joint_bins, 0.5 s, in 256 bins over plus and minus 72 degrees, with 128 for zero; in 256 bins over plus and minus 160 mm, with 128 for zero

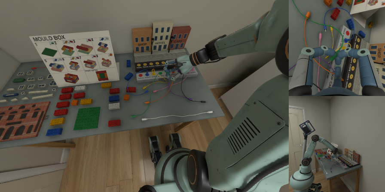R joints 20 7 114 55 65 -51, 429 29 130, 22 66 -72, 97 -11 20, 5, tips 0 -13 131, 6 7 130, -6 8 130. Torso joints 139. Base. Camera 51 202 552, 49 -6 -87, -12 -99 0

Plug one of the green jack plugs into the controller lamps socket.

123 158 104 152 137 118 0 128 128 128 128 128 128 128 128 128 128 128 128 128
